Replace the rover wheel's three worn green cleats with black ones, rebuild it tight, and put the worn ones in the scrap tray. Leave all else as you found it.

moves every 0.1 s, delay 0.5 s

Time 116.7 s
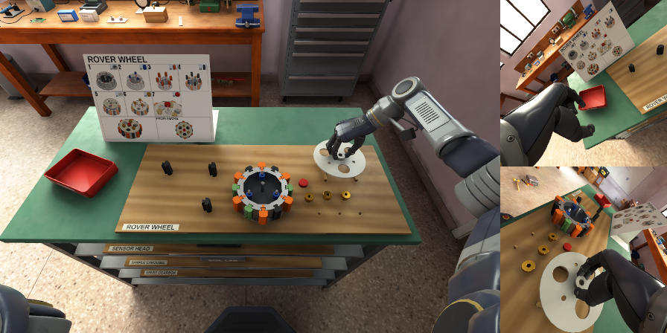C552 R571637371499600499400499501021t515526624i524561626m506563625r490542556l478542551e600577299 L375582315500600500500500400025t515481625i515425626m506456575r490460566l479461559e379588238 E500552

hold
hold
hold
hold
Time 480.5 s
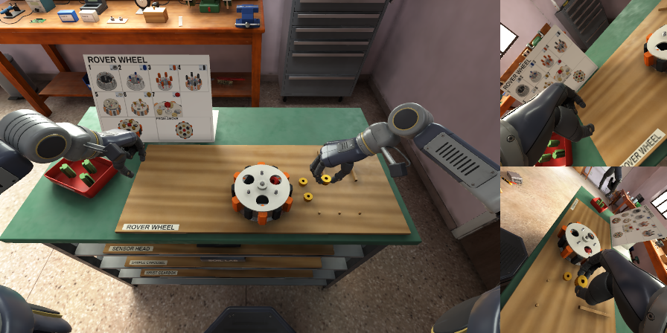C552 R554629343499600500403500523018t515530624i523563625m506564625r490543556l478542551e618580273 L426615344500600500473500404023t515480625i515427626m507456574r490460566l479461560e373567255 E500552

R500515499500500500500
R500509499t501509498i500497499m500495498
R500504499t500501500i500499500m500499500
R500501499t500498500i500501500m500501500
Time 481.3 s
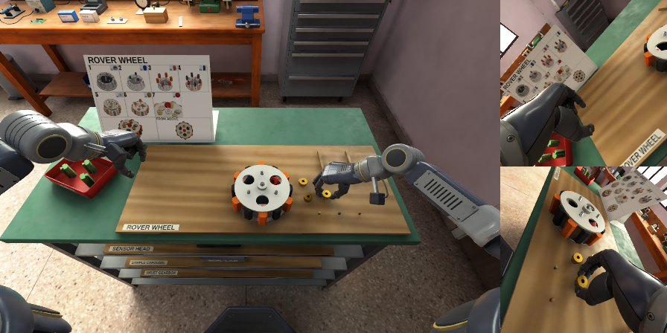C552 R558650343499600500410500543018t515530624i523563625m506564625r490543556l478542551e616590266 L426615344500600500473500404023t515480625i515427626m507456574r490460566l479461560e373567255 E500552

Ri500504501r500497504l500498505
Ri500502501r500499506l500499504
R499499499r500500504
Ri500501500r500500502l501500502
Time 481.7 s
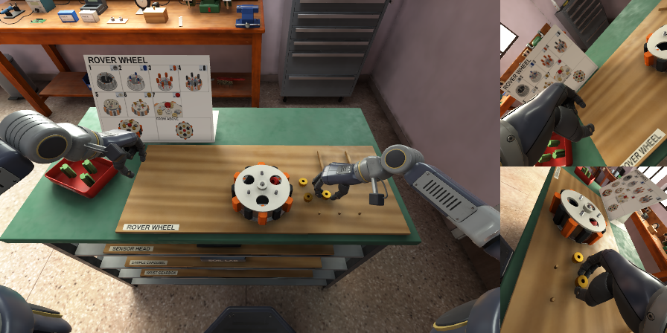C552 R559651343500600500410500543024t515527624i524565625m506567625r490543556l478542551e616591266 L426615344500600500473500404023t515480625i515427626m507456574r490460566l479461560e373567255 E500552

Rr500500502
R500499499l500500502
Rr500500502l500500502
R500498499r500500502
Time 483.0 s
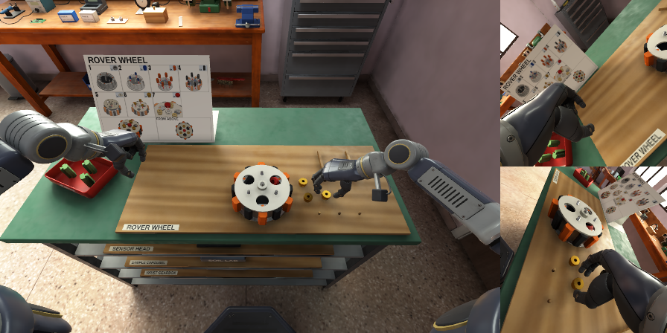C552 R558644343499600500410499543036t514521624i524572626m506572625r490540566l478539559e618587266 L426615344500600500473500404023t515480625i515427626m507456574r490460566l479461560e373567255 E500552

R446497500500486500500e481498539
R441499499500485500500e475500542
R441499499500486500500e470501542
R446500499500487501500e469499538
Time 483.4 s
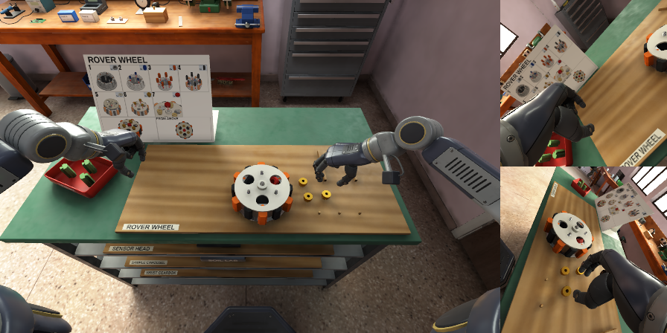C552 R554629343500600500408500540037t515521624i524573626m506573625r490540566l478539559e619580270 L426615344500600500473500404023t515480625i515427626m507456574r490460566l479461560e373567256 E500552

R453500499501488501500
R467499499501491500500
R481499499500495500500
R491499499500498501500
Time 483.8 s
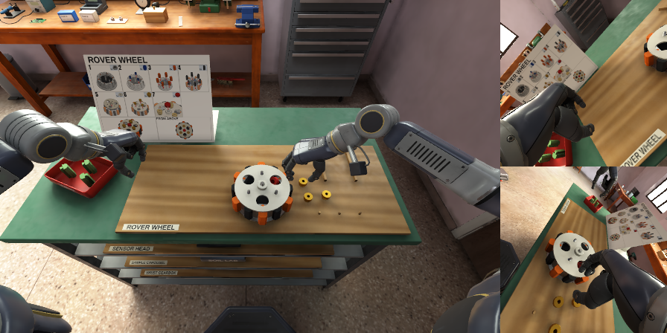C552 R532627344500600500402500521038t515520624i524573626m506573625r490540566l478539559e612578286 L427615344500600500473500404023t515480625i515427626m507456574r490460566l479461560e373567255 E500552

R497500499
hold
hold
hold
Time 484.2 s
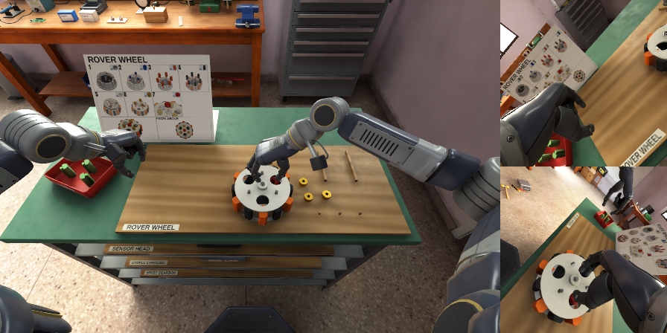C552 R511627343500600500400500503038t515520624i524573626m506573625r490540566l478539559e599577300 L427615344500600500473500404023t515480625i515427626m507456574r490460566l479461560e373567255 E500552

hold
hold
hold
hold
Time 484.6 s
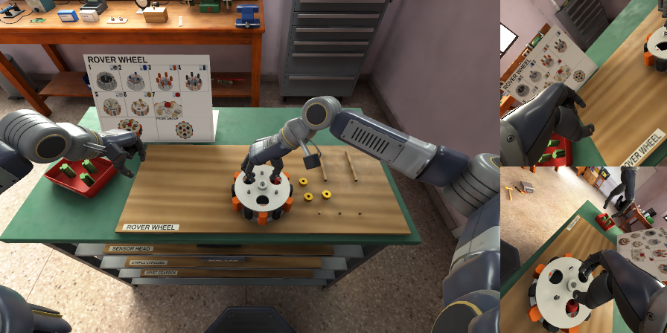C552 R508627344500600500400500502038t515520624i524573626m506573625r490540566l478539559e597578302 L427615344500600500473500404023t515480625i515427626m506456574r490460566l479461560e373567255 E500552

R501505499
R502511499
R502515499
R501516499e499506498
R501514499
R501510499t500504500i500495500m500496500
R500506499t500505500i500494500m500495500
Ri500494500m500495500
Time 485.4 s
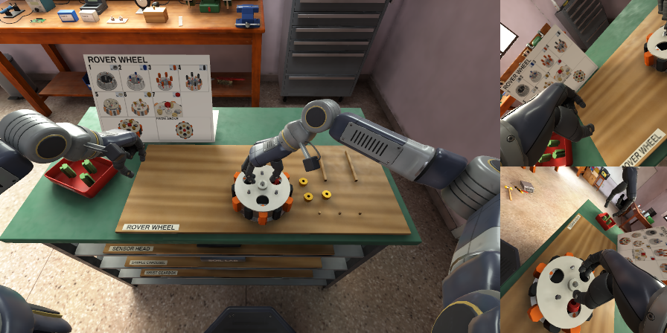C552 R509629344500600499400500502038t515520624i524573626m506573625r490540566l478539559e597580301 L427615344500600500473500404023t515480625i515427626m507456574r490460566l479461560e373567255 E500552

R501501499t500504500i500494500m500495500
Rt500504500i500494500m500495500
Ri500494500m500495500
Rt500499500i500493500m500495500
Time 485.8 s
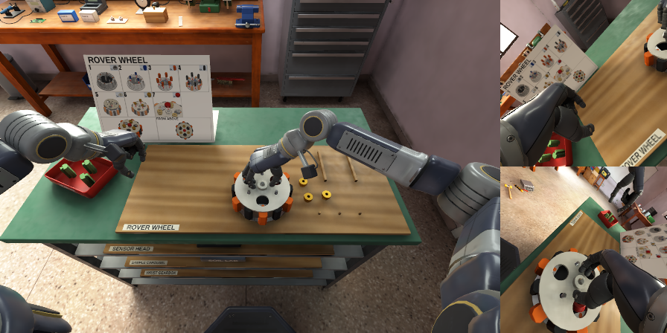C552 R509636344500600499400500502036t515521624i524572626m506573625r490540566l478539559e597582300 L427615344500600500473500404023t515480625i515427626m507456574r490460566l479461560e373567255 E500552

Rt500501500i500497499m500499500
Rt500510498i499494498m500497498r500500499l501500499
R502502498t501520495i498492497m500493497r500500497l501500497
Rt502526492i498488496m500490496
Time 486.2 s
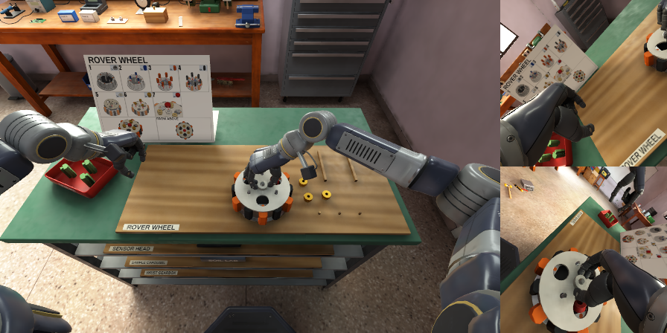C552 R509636344499600500400499502026t515525624i524565626m506566625r490540566l478539559e597583300 L427615344500600500473500404023t515480625i515427626m507456574r490460566l479461560e373567255 E500552

R501501499m500490496r500500497
R501496499i498487496m500489496r500500497l500500498
R501490498l500500498
R501483498r500500497l500501498
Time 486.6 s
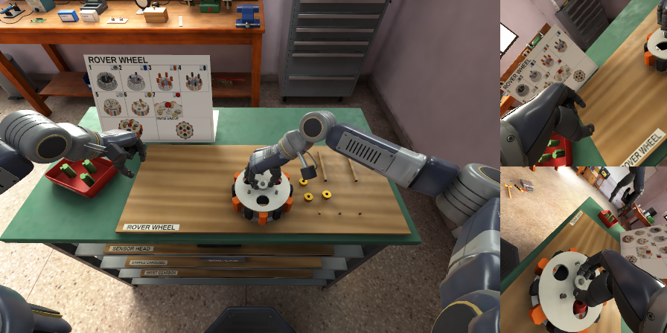C552 R509636344499600500400499502023t515525624i524563626m506563625r490540565l479539559e597583300 L427615344500600500473500404023t515480625i515427626m507456574r490460566l479461560e373567255 E500552

R502480499m499489495r499500497l500501498
R510482503e505490500
R521488507r500501498l500501498e508491497
R534493514
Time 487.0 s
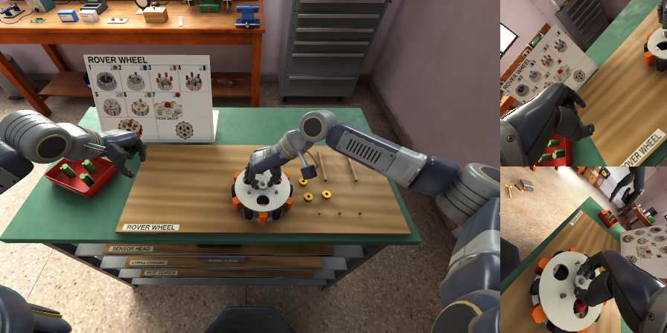C552 R509635344500600499400500502021t515527624i524563626m507563625r491540561l479540556e597582300 L427615344500600500473500404023t515480625i515427626m506456574r490460566l479461560e373567255 E500552

R544498519
R549499521r500501499l500501498e511500489
R550499520e509497492
R550499520e507497494
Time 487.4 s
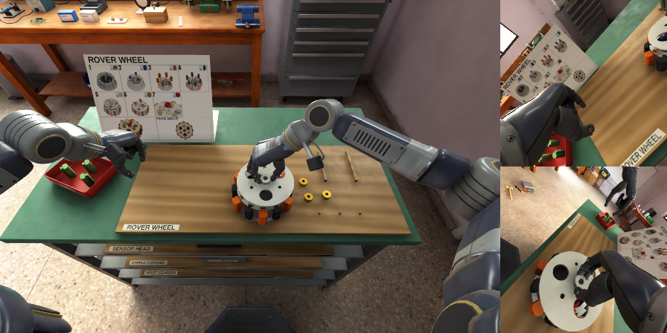C552 R512628345500600500400500501021t515527624i524563626m506563625r490540558l478541553e598579300 L427615344500600500473500404023t515480625i515427626m506456574r490460566l479461560e373567255 E500552

R549499521r499501499e504496497
R549498521e501494501
R549499521e498493504
R548500520e495493507
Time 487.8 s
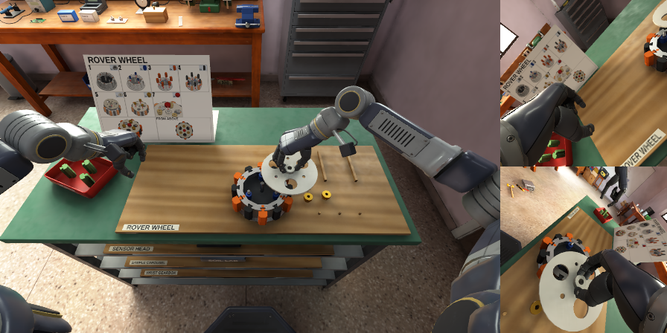C552 R531627353499600500400499502021t515527624i524563626m506563625r490541557l478542551e603579296 L426615344500600500473500404023t515480625i515427626m507456574r490460566l479461560e373567255 E500552

R545501518e492492511
R533507514
R519515508
R509524503
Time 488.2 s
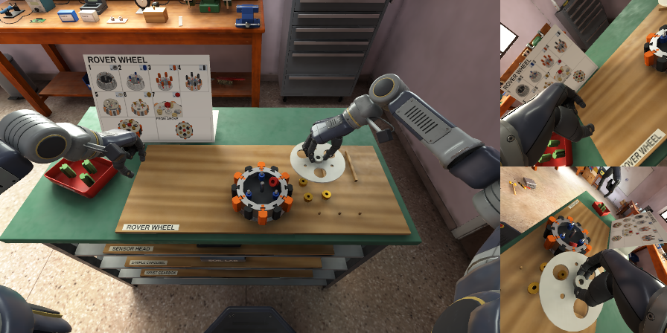C552 R553627363499600500400499502021t515527624i524563626m506563625r490542556l478542550e606577294 L426615344500600500473500404023t515480625i515427626m507456574r490460566l479461560e373567255 E500552

R504527500
R501522499
R500515499
R499507498
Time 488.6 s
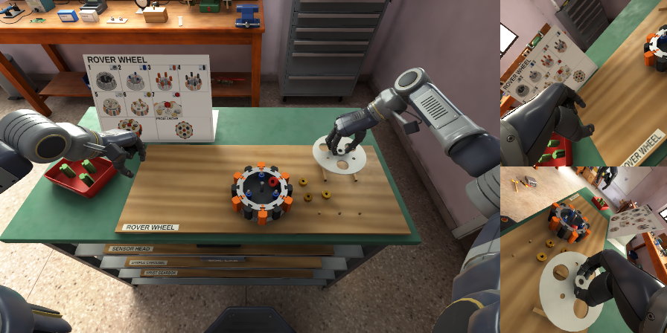C552 R570630370499600499400499502021t515527624i524563626m506563625r490542556l478542550e603574298 L426615344500600500473500404023t515480625i515427626m507456574r490460566l479461560e373567255 E500552

R499502498t504523492i498486495r500501500
R500499499
hold
hold
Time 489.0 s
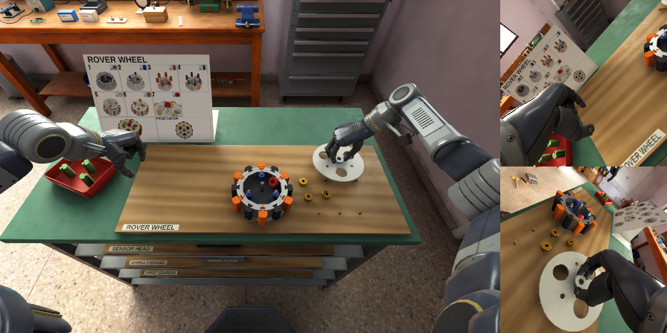C552 R572641371499600499400499502021t515527624i524563626m506563625r490542556l478542550e599579299 L426615344500600500473500404023t515480625i515427626m507456574r490460566l479461560e373567255 E500552

hold
hold
hold
R499498498
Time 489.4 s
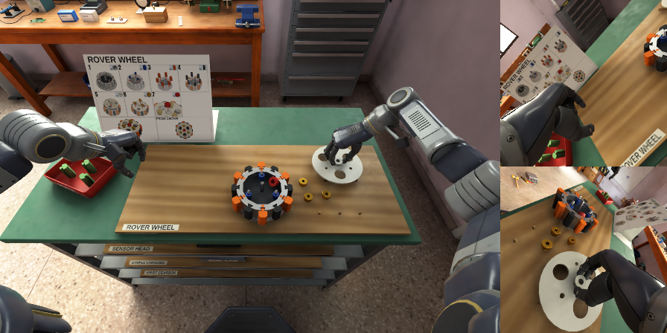C552 R572642371500600499400500502021t516527624i525563626m506563625r490543556l478542550e599580299 L426615344500600500473500404023t515480625i515427626m507456574r490460566l479461560e373567255 E500552

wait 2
R500498499
R500499499
R501503499t502523493
R501508499500500501500
R501509499
R501509499500500501500t501518495i498490497m500492497
R501506499t501506499i499497499m500497499
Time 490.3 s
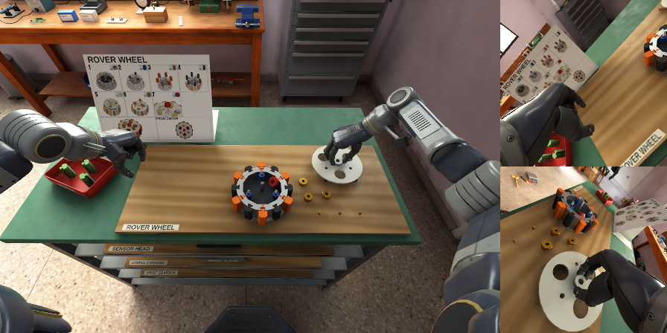C552 R571642371500600499400500502021t516527624i525563626m506563625r490543556l478542550e599580299 L426615344500600500473500404023t515480625i515427626m507456574r490460566l479461560e373567255 E500552

Rt500499500i500501500m500501500
Rt500498500i500502500m500502500
Rt500497500i500503500m500503500
Rt501497500i500504500m500504500
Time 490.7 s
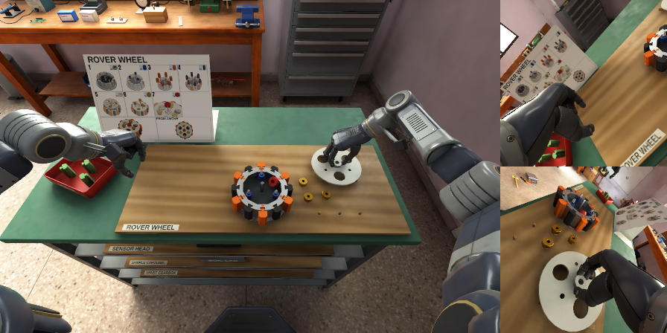C552 R572645371499600499400499502021t516527624i525562626m506563625r490543556l478542550e597581300 L426615344500600500473500404023t515480625i515427626m507456574r490460566l479461560e373567255 E500552

R500498499t500493500i500509500m500508500r500498503l500498503
R500494498t499493500i499508500r500499503
R500489498t499498500r500498507l501498506
R500484499t499502500i499501500r500500504l501499503e504491498
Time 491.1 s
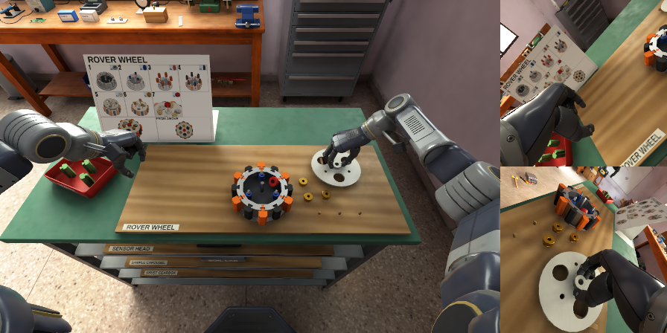C552 R572647371498600499400498502026t516524624i525564626m506565625r490543556l478542550e596582300 L426615344500600500473500404023t515480625i515427626m507456574r490460566l479461560e373567255 E500552

R500482499r500500504e505489499
R500484498r500500502l500500502
R500488498r500500502l500500503
R501492499r500500502l500500502
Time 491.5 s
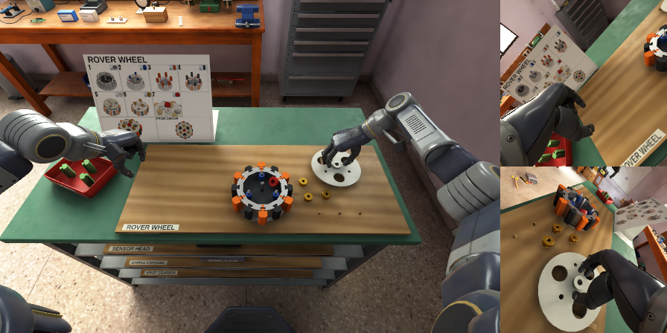C552 R572646371498600499400498501040t516517624i524573626m506572625r490542559l478540553e597582300 L426615344500600500473500404023t515480625i515427626m507456574r490460566l479461560e373567255 E500552

R500496499l500500502
Rr500499501
R500499499l501500501
hold
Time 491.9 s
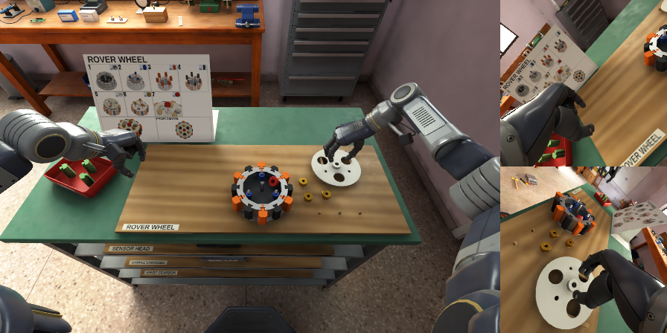C552 R572639371498600499400498501038t515520624i524573626m506573625r490541564l478540557e599578300 L426614344500600500473500404023t515480625i515427626m507456574r490460566l479461560e373567255 E500552

hold
hold
Rt500497501i499505501m500496498
Rt500487502i497515502m499483487
Rt500476501i495525500m499473469
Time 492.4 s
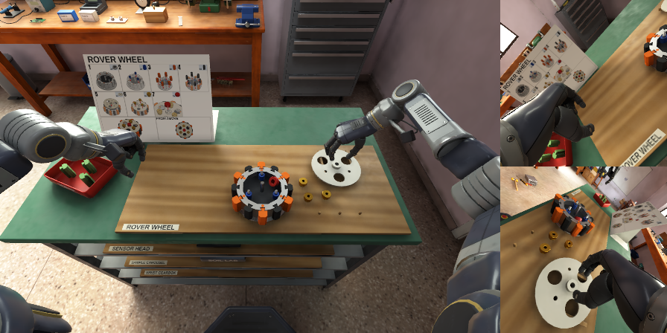C552 R572637371498600499400498502038t515520624i524573626m506573625r490540566l479539560e600577299 L426614344500600500473500404023t515480625i515427626m507456574r490460566l479461560e373567255 E500552

Rt500473498i494526497m500476460
Rt500480497i494517496m501488467
hold
Rm500499493
Rm500500495
hold
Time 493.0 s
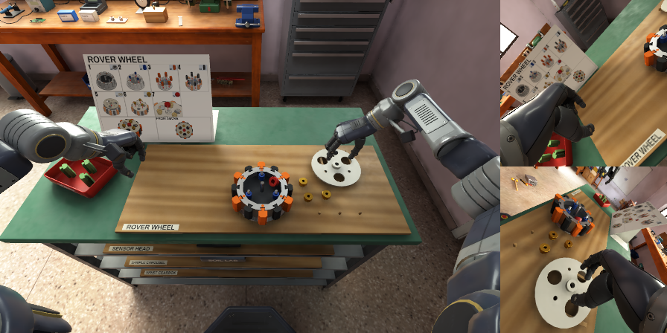C552 R572637371498600499400498502049t515507626i521589628m505555611r490540566l479540560e600577299 L426614344500600500473500404023t515480625i515427626m507456574r490460566l479461560e373567255 E500552

Rm500501498
R500497499t500511502i500489502
R500490499t500517502i500483502
R499483498500501500500t500515501i500485501
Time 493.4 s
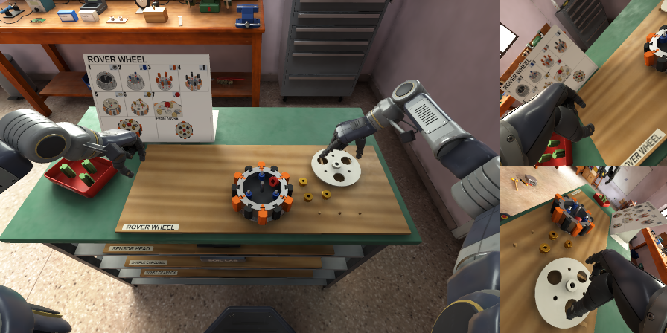C552 R572637371498600499400498502071t515488623i515605624m506543578r490540566l479540560e600577299 L426614344500600500473500404023t515480625i515427626m507456574r490460566l479461560e373567255 E500552

R498476497500502500500t500510500i500489500
R494474496499503500500t500509500i500489500
R487480494497507501500t500513500i500489500
R480489491494511501500i500489500e507497493
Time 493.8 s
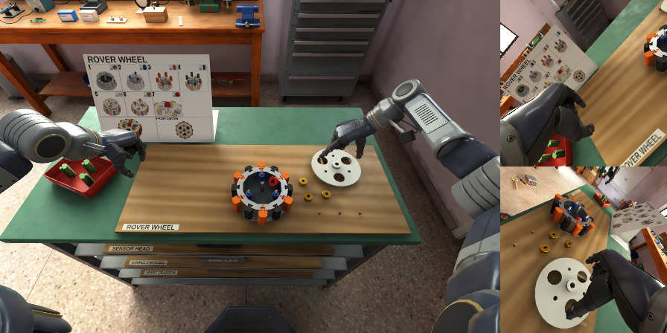C552 R572637371498600499400498502068t515490623i515603624m506543574r490540566l479540560e600577299 L426614344500600500473500404023t515480625i515427626m507456574r490460566l479461560e373567255 E500552

R475495489493513501500t500509500i500495500
R473497489493515501500t500497500
R472499488493515502500t500504499i500492499m500500499l500500499
R472499488493515502500i500497500m500500499l500499500
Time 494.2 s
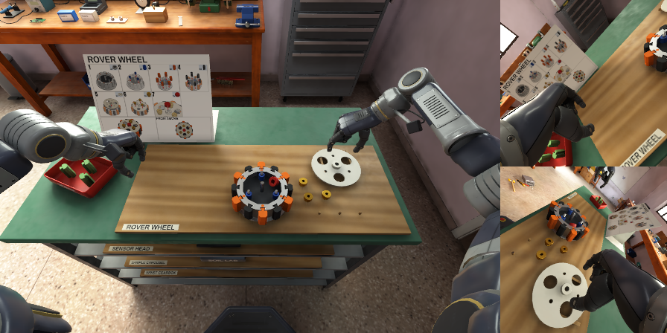C552 R571628371498600499400498504042t515507625i515584626m506544574r490540566l479540560e603574298 L426614344500600500473500404023t515480625i515427626m507456574r490460566l479461560e373567255 E500552

R473498488493516502500t501509499i501493499e505502493
R473498488493516503500t500500501i500502500e505501493
R472499488493515504500t500500501m500500501e504503493
R473499488494515504500e503503495
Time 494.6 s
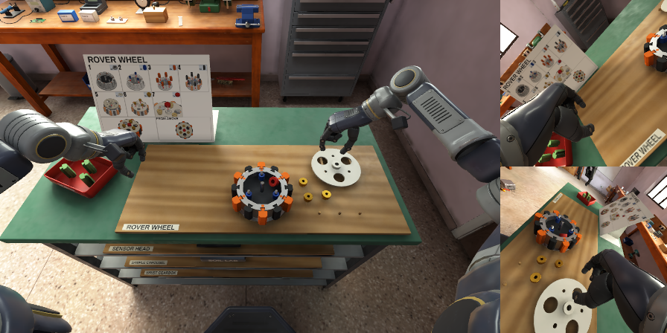C552 R560625367496599490403499524027t515518625i515575626m506544574r490540566l479540560e606575294 L426615344500600500473500404023t515480625i515427626m507456574r490460566l479461560e373567255 E500552

R473499488494515504500e503503495
R473499487494516505500e503503495
R473498487494516505500e503502495
R473498487495515505500e502501497
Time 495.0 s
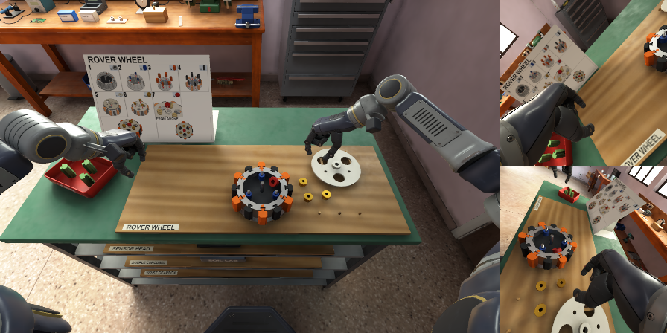C552 R547624361489598481411499546019t516523624i516569625m506543573r490540566l479539560e608576291 L427615344500600500473500404023t515480625i515427626m507456574r490460566l479461560e373567255 E500552

R474499487495515506500e502501497
R476500488495514506500
R481503490497511504500
R486507493498508503500
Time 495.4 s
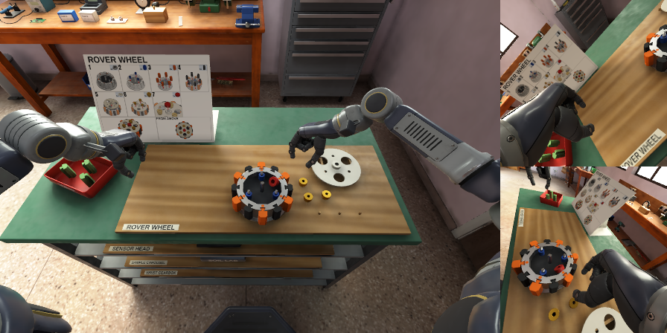C552 R535624356478594475425499566022t515521625i515572625m506543574r490540566l479539560e610577289 L427615344500600500473500404023t515480625i515427626m507456574r490460566l479461560e373567255 E500552

R492510495499505502500
R496511497
R499510499500501501500
R501509499
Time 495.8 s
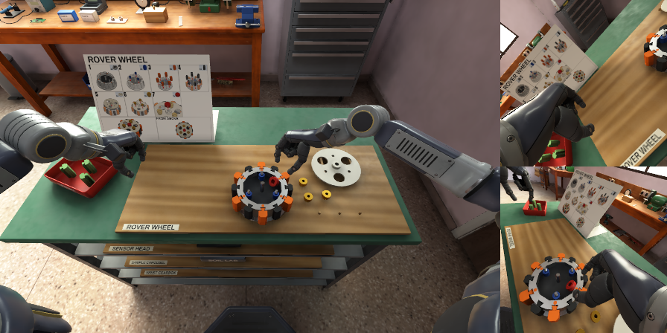C552 R523623351465590474441500581022t515521625i515573625m506543574r490540566l479539560e611577287 L427615344500600500473500404023t515480625i515427626m506456574r490460566l479461560e373567255 E500552

R501506499500500500500
hold
hold
R501504499
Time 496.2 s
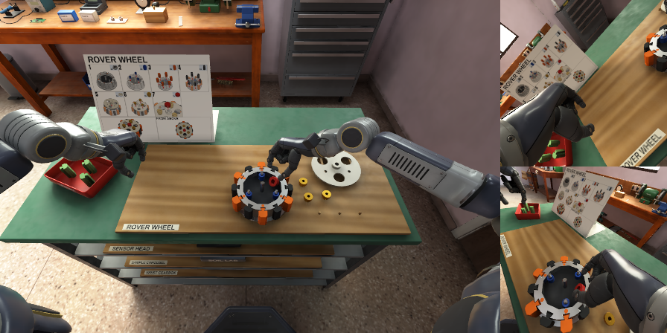C552 R518628349460588476448500586022t515521625i515573625m506543574r490540566l479539560e611580287 L427615344500600500473500404023t515480625i515427626m507456574r490460566l479461560e373567255 E500552

R501509499e498502501
R501512499
R500513499
R500512499
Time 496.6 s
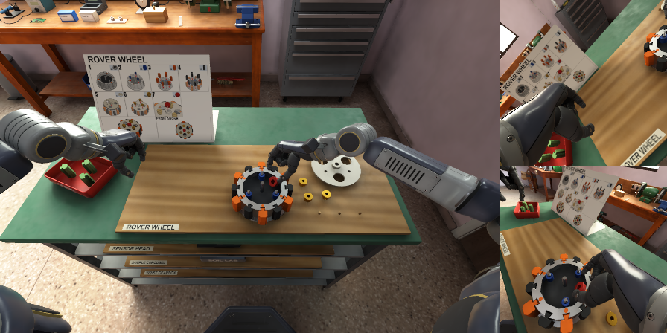C552 R518630349459588476449500586022t515521625i515573625m506543574r490540566l479539560e610582286 L426615344500600500473500404023t515480625i515427626m506456574r490460566l479461560e373567255 E500552

R501510499
R501508499
R500505499
R500503499t499500499
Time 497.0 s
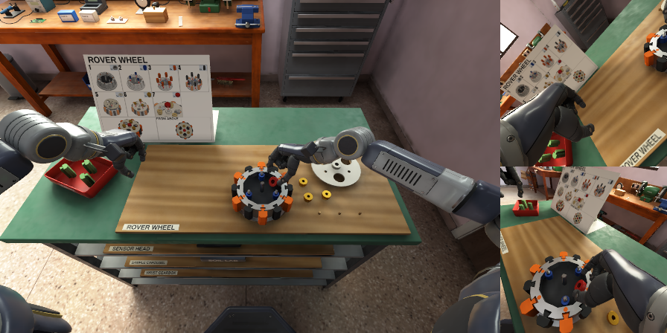C552 R518634349459588476449500586022t515521625i515573625m506543574r490540566l479539560e610583286 L427615344500600500473500404023t515480625i515427626m506456574r490460566l479461560e373567255 E500552

hold
hold
Rt498499500
hold
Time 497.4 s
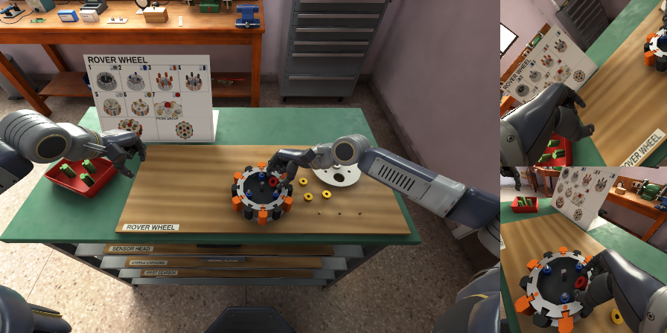C552 R518639349459588476449500586022t516521625i515573625m506543574r490540566l479539560e609586285 L427615344500600500473500404023t515480625i515427626m507456574r490460566l479461560e373567255 E500552

Rt498498500
Rt498501500i499498500
R501500500t499503500i500496500m500500499
Rt500508499i501492499m500500497r500500498l500501498
Rt500513497i502488497r500500497l501500497
R501500499t499498500i500501500m500500501r500500501l500500501
R501500499t499496501i499503501l500500502
R502500500t499495501i499504501r500500502
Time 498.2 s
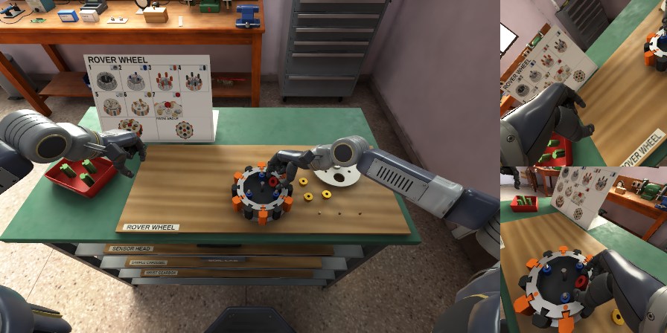C552 R518640349459588476449500586021t516522624i515572625m506543574r490540566l479539560e609586285 L427615344500600500473500404023t515480625i515427626m507456574r490460566l479461560e373567255 E500552

R502501500i498502501
Rt498496501
Rt497496501i498503500
Rt498502501i500496500
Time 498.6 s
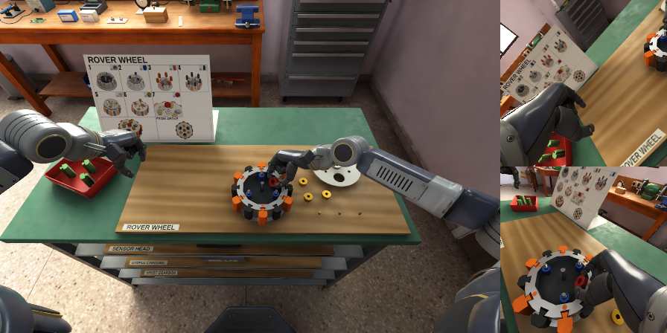C552 R518640350459588476449500586013t516527624i516567625m506543572r490540564l479539558e609586285 L427615344500600500473500404023t515480625i515427626m506456574r490460566l479461560e373567255 E500552

Rt498505500i500494500
Rt499507500
Rt499505499i500496499
Rt499509497i501492497m500500499r500500499l501500499
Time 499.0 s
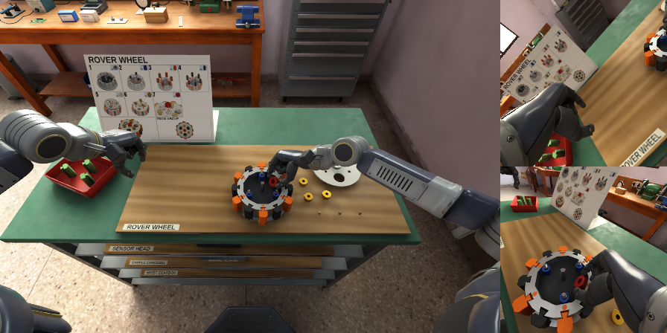C552 R518640350459588476448500586017t516524625i515569626m506543574r490540566l478539560e609587285 L427615345500600500473500404023t515480625i515427626m507456574r490460566l479461560e373567256 E500552

Rt500514496i502487496m500500497r500500497l501500497
Rt500515496i502486496
Rm500500497r500500497l501500497
Rm500500497r500500497l501500497
Rm500500497
Rm500500497r500500497l500500498
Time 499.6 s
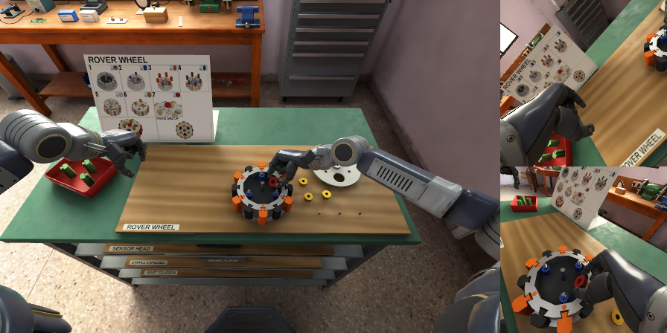C552 R518640350459588476448500586013t517527625i515567626m506543574r490540566l479539560e609587285 L427615344500600500473500404023t515480625i515427626m507456574r490460566l479461560e373567256 E500552

Rm500500497r500500497l500500498
hold
R501499499m500500497r500501498l500501498
R500496498
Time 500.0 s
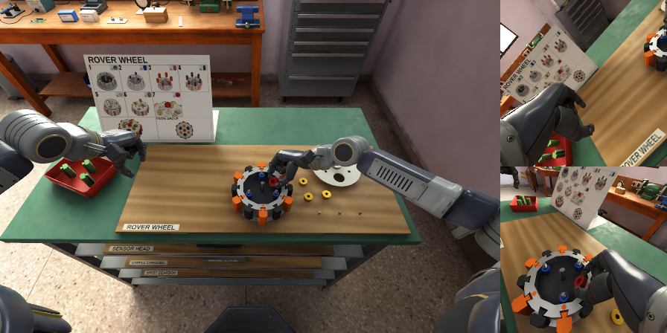C552 R519640350459588476449500586012t517527625i516566625m506543569r490540561l479539555e609587285 L427615344500600500473500404023t515480625i515427626m507456574r490460566l479461560e373567255 E500552

R499491498
R498486498t500510498i501490498m500501498r499501499l500501499e502490504
R499483498t500506498i500494498m500501499
R503478498501500499500m500501501r499502500l500501500
R509475499502499496500r500501501l500500501
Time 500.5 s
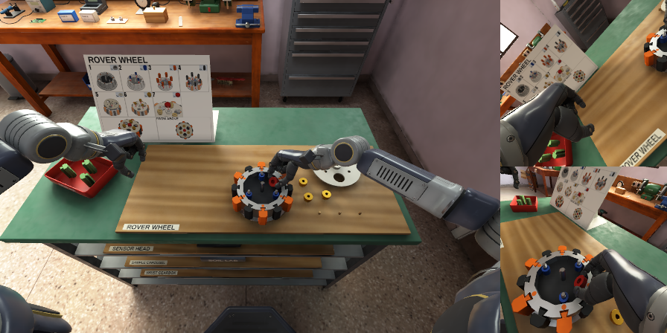C552 R519640350459588476449500586012t517528625i516566625m506544566r490540558l479540553e609587285 L427615344500600500473500404023t515480625i515427626m507456574r490460566l479461560e373567255 E500552

R521482497506498490500t501508499i501493499m500500502
R532493494510497485500e514473491
R537499491512496482500e516473486
R539501490513496480500t500508498i501490498e514475485
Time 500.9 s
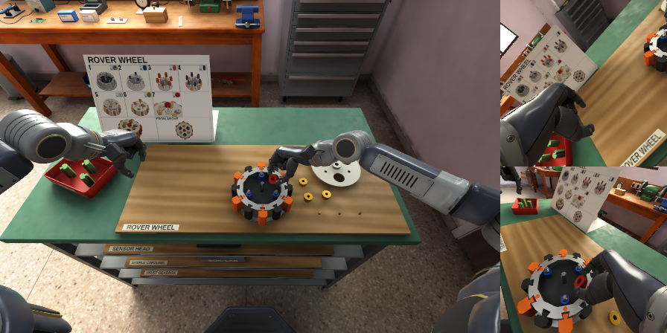C552 R518635349460588476448500586013t516527625i515567626m506544563r490541557l478541551e610583286 L427615344500600500473500404023t515480625i515427626m506456574r490460566l479461560e373567255 E500552

R540503490514496480500t501509497i502489497m500500499r500501499e513478482
R540503491514496480500t501511497i502488497l500501499
R540503491514496480500t501512497i502487497m500501498r500501498
R540504490515496480500t501514496i502486496
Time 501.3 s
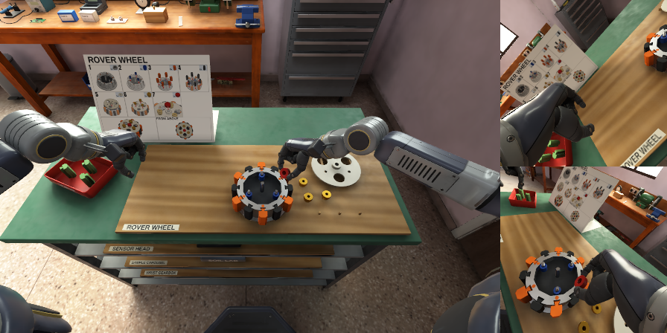C552 R527628349473595483446500584013t516527625i515567626m506544565r490542558l478541552e615574284 L427615344500600500473500404023t515480625i515427626m506456574r490460566l479461560e373567255 E500552

R540504490515496481500
R539504490515496481500t501513497i502488497
R540505491516496481500i502487496
R541505491516496481500
